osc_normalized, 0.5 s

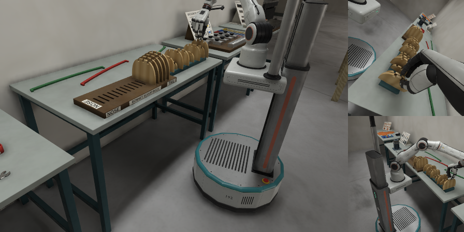R 481 -397 979, 0 0 -100, 23 97 0, 19, tips 21 47 176, 34 87 178, 9 87 178, -14 57 94, -30 55 85. Base. Camera 26 1444 1381, 28 -81 -51, -93 -36 6

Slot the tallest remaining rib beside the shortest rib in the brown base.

[0.000, 0.012, -0.003, 0.000, 0.000, 0.000, 0.73, 0.000, 0.000, 0.000, 0.000, 0.000, 0.000, 0.000, 0.000, 0.000, 0.000, 0.000, 0.000, 0.000, 0.000, 0.000, 0.000, 0.000, 0.000]
